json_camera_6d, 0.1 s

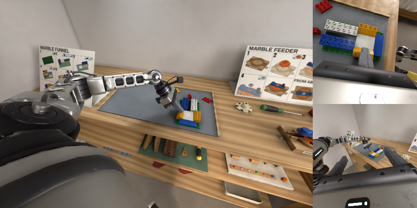R 380 71 79, -60 -44 67, 80 -40 45, 110. L 120 29 572, 63 69 36, -27 63 -73, 0. Base. Head 43 40. Camera 1239, 0 -77 -64
{"right": {"position": [0.380, 0.071, 0.079], "rotation": [-0.068, -0.805, -0.590, 0.798, -0.399, 0.452], "gripper": 0.110}, "left": {"position": [0.120, 0.029, 0.572], "rotation": [0.728, -0.367, -0.579, -0.266, 0.627, -0.732], "gripper": 0.000}, "base": [0.000, 0.000, 0.000], "head": [0.744, 0.701]}

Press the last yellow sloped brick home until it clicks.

{"right": {"position": [0.380, 0.070, 0.080], "rotation": [-0.068, -0.806, -0.588, 0.798, -0.398, 0.453], "gripper": 0.110}, "left": {"position": [0.117, 0.045, 0.580], "rotation": [0.747, -0.353, -0.563, -0.273, 0.610, -0.744], "gripper": 0.000}, "base": [0.000, 0.000, 0.000], "head": [0.742, 0.700]}
